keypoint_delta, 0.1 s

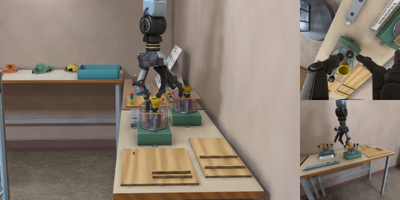R 13 321 1709, 0 100 0, 84 0 54, 36, tips 0 -31 176, 30 124 157, 0 29 178, -30 125 157. Camera 484, 0 20 98, 100 0 0

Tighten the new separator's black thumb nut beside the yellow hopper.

R500511501497500497503500504t500500500i500500500m500500500r500500500
